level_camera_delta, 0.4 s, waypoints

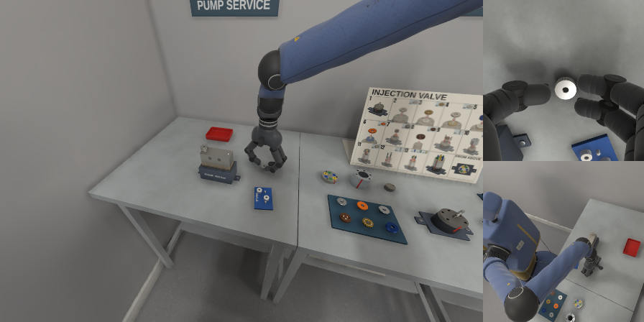R 86 460 513, 0 100 0, 85 0 -53, 26, tips 0 -25 159, 15 24 160, -15 24 160. Base. Head 3 40. Camera 479, 0 65 76, 100 0 0

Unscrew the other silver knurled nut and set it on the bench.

R497442500500547500499t500500499i500500500m500500500 B500500501 E501500
